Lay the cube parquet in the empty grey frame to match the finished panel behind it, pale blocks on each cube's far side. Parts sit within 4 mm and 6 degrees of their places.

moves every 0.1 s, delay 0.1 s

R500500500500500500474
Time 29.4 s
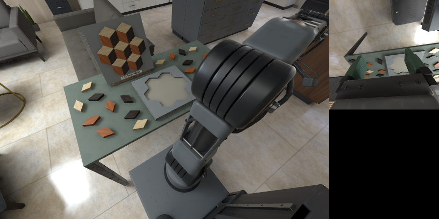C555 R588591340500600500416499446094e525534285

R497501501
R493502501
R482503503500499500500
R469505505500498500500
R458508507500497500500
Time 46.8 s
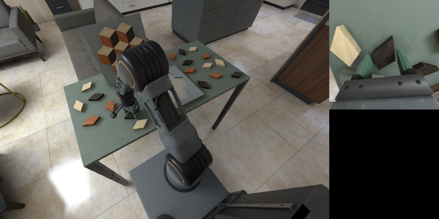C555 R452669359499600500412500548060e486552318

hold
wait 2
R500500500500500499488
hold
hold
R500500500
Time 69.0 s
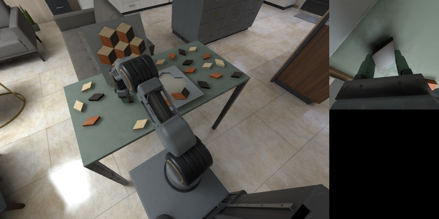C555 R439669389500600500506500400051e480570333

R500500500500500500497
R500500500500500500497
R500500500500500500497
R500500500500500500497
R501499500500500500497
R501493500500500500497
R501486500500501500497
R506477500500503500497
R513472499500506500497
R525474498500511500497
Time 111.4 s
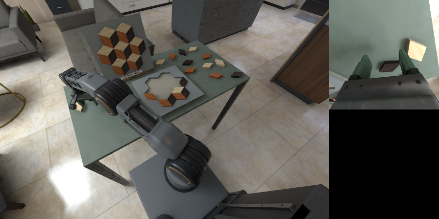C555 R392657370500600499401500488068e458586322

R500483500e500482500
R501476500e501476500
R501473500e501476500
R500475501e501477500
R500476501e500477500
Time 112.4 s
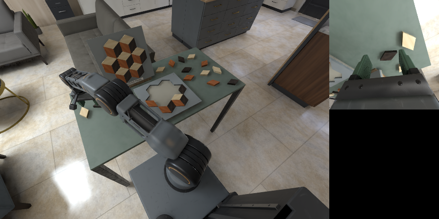C555 R392658370501600499401500488068e458586322

hold
hold
B503500500
B513500500
B527500500
B541500500
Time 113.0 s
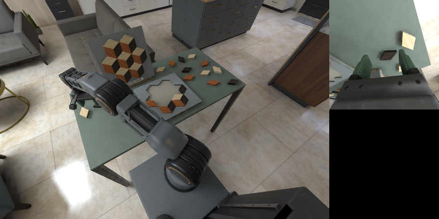C555 R392657370500600500401500488068e457585325

B552500500
B559500500
B563500500
B564500500
B559500501
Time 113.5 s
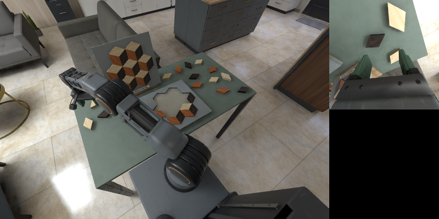C555 R392658370500600499401500488068e459586322

B552500501
B542500501
B528500500
B513500500
hold
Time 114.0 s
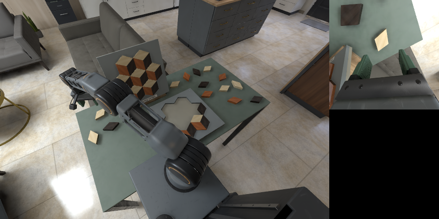C555 R392658370501600499401501489068e459586322

hold
hold
hold
R500512501
R500526503
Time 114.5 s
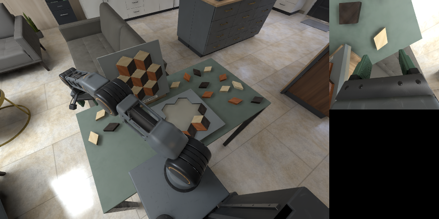C555 R392659370500600500401500488068e458586323

R499544505
R499551506
R499547504
R500535503
R500519501
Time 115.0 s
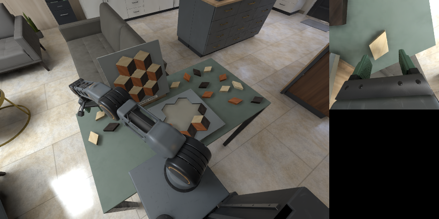C555 R392680372501600499401501489068e456602325

hold
hold
hold
hold
R504502500
R508505500
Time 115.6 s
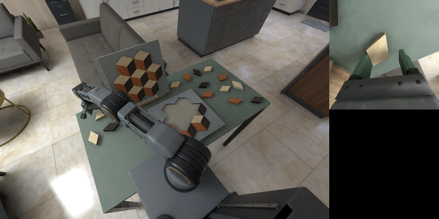C555 R392683372501600499401500488068e456602325

R509506501
R507507501
R504507500
R502506500
hold
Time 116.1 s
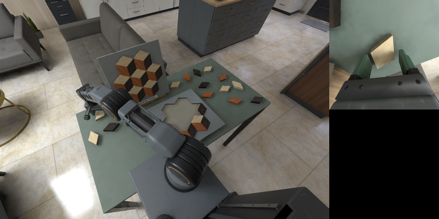C555 R395686372500600499401500488068e456601326

hold
hold
R500500500500500501480
hold
hold
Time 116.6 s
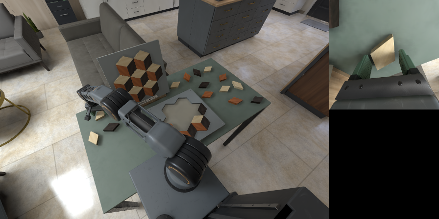C555 R395687372500600499401500488068e457600326

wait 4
R500500500500500500496
hold
hold
R500493500
R501485499
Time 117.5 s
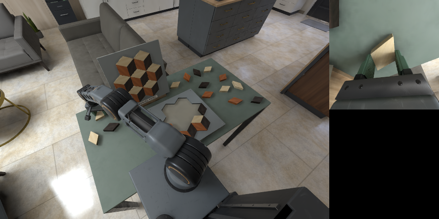C555 R395686372500600499401500488051e457600326

R506476495500502500500
R512472489500503499500
R523474481500505500500
R535480474499507500500
R543489471499508500500
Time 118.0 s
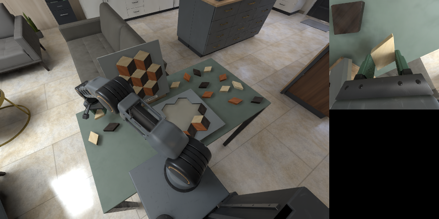C555 R407673363499600499400499497051e462578322

R547496472500508499500
R550500475500508499500
R551500478499508499500
R553500482499508499500
R553500485500508499500
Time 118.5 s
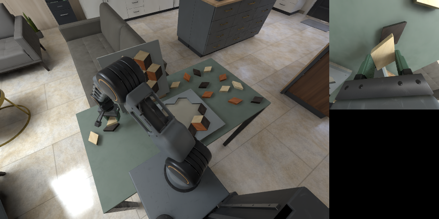C555 R430673353500600499401500510051e474559316

R554500489500508500500
R555500492499508500500
R555500496499508500500
R556501499500508499500
R555500502500508499500
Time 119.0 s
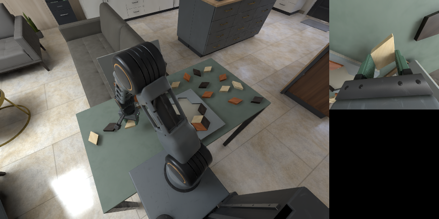C555 R458673349499600499403499524051e487550316

R555500504500508499500
R555500507500508499500
R555501509500508499500
R554502511500508500500
R554503513500507500500
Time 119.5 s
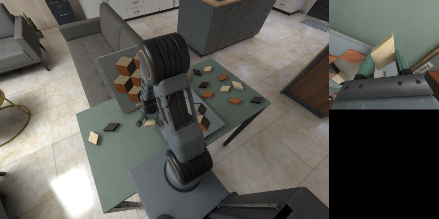C555 R486673352499600499408500538051e502547319

R552504515500507499500
R548506515500506499500
R538507514500505499500
R529508511500504499500
R517506507
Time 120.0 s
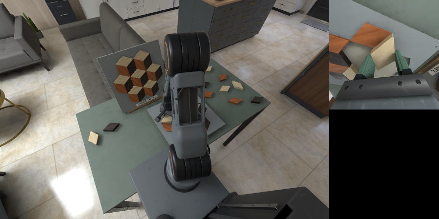C555 R508676358499600499412500547051e513549325

R508504504500501500500
R503502502
hold
hold
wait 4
R495501499
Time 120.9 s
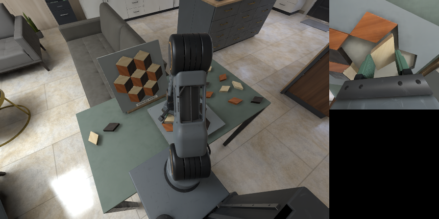C555 R511677360499600499412500548051e514549326

R490502499
R490502499
R494501500
R497500500
hold
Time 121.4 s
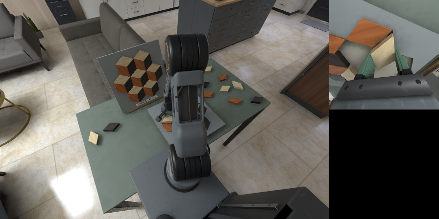C555 R507678359499600499412500548051e512550326

hold
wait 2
R500502499
R500505499501500500500
R500509500
R499512500
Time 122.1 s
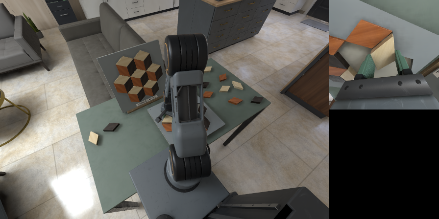C555 R507680359499600500412500548051e512551328

R498510499
R496507498
hold
R498502499
hold
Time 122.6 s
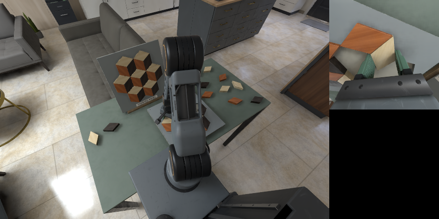C555 R506683359500600500412500548051e510553330

hold
R499501499500500500510
R499501499500500500507
hold
hold
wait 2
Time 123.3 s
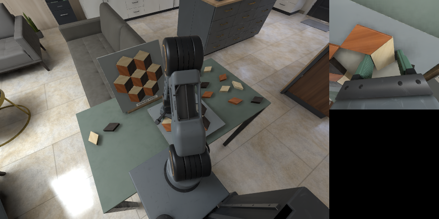C555 R506683358500600500412500548058e510553330

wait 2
R499495500500500500510
R498491500
R491485498500499500500
R481483495500497500500
R465483492500495500500
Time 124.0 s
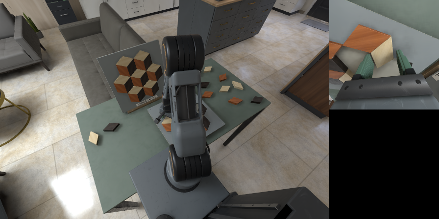C555 R503679358500600500412500547060e509550325

R454488489499493500500
R447494487499492500500
R444498486500492500500
R443500486500492500500
R444500486500492501500
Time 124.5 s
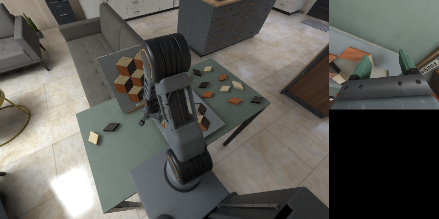C555 R479675352501600500407501535068e495549319

R443500486500492501500
R443500486500492501500
R444500487500492501500
R444501486499491500500
R444501486499491500500
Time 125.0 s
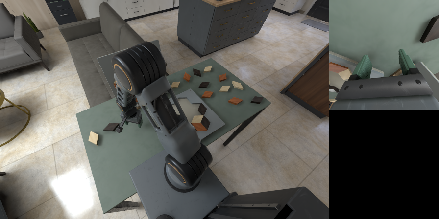C555 R450674345500600500402500521068e480553314

R443500486500492501500
R444500486500492501500
R444500486500492501500
R444503487500492501500
R445505487500492501500
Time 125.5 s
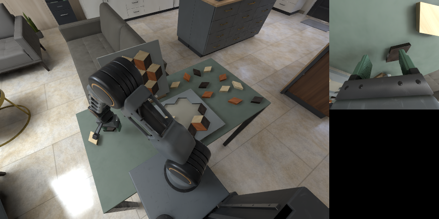C555 R421675337500600500400500507068e467561309

R447509487500492500500
R450511488500492500500
R460513490500494500500
R470512493500495501500
R483510496
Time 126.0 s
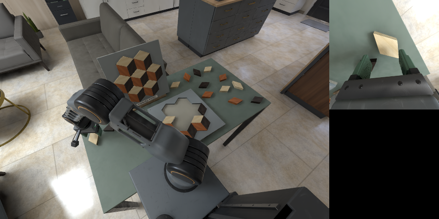C555 R396680331501600500400501494068e455575306

R491507498
hold
R499501500
hold
hold
hold
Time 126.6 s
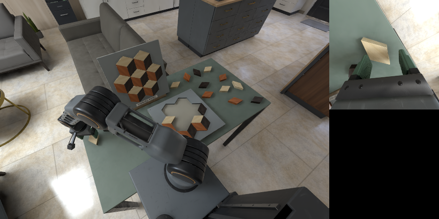C555 R393683330500600500400500492068e453578306

R501495501
R502492501
R505493501
R509498501
R509504502
R506508502
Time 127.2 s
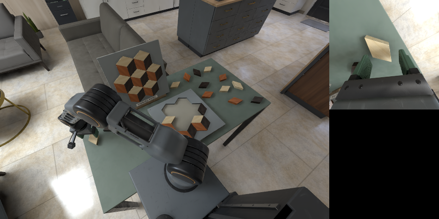C555 R395681331500600500400500492068e455575306

hold
R501502500
hold
hold
hold
R500506500
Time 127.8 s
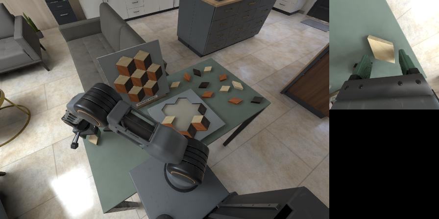C555 R396682331500600500400500492068e455576306

R501511500
R501511500
R500507500
hold
hold
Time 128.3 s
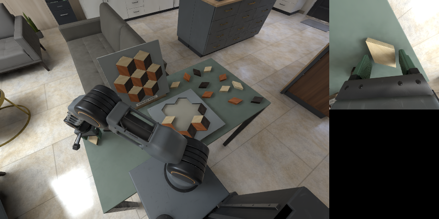C555 R396686331500600500400500492068e453578307

hold
R501500500500500500480
hold
R500500500
hold
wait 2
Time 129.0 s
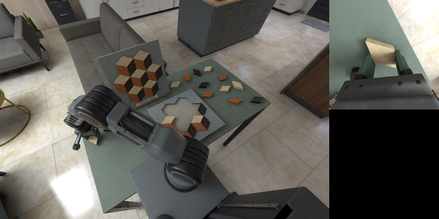C555 R396686331500600500400500492051e453578307

hold
R500500500500500500497
R500500500500500500497
R500500500500500500497
R500500500500500500497
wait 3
R500493500
R502485500
R508476502500498500500
R516472506500495500500
R530475511500491500500
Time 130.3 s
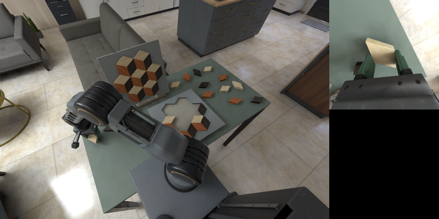C555 R401676333499600500401499487051e457571306

R542481515500488499500
R550490518499486499500
R552496519500485499500
R554500519500485500500
R554500519500485500500
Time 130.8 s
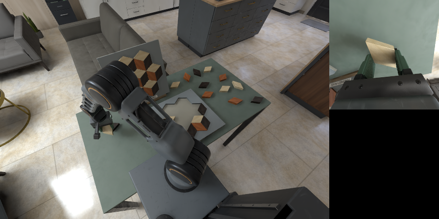C555 R424673341500600500406500465051e471558310

R554500519500485500500
R553500519501485499500
R553500519501484499500
R554500519500484499500
R554500519500485499500
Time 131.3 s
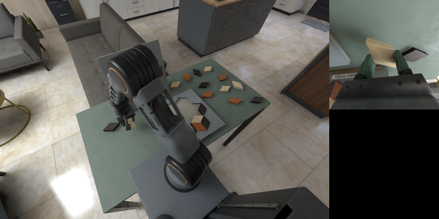C555 R452673350500600500420500441051e484552316

R554500519500485500500
R553500519500485500500
R553500520500485499500
R553500519501485499500
R554500519501484499500
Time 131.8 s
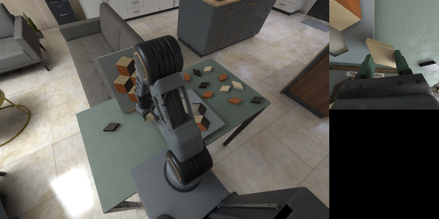C555 R479673360500600499438499421051e498549321

R554500519500484500500
R553500520500485500500
R554500520500485499500
R554500520501485499500
R553500520501485499500
